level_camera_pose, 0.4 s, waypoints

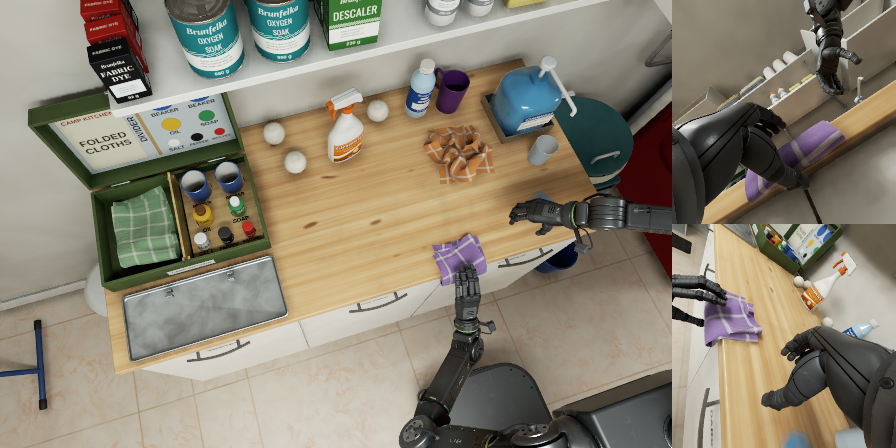R 492 1086 423, -7 100 3, -90 -7 43, 57, tips 12 4 105, 17 74 105, 3 74 105, -11 75 102, -23 75 92. L 355 1181 326, -12 4 99, 1 100 -4, 70, tips 13 2 104, 18 -80 106, 4 -80 105, -11 -81 102, -23 -80 90. Base. Camera 2077, 1 93 37, 100 -1 0
R623772356493600503410493543057t500500500i500500500m500500500r500500500l500500500 L589795331488504599501600496070t500500500i500500500m500500500r500500500l500500500 B500500500

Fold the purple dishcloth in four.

R608773353496600501403496524057l500501500 Ll500499500
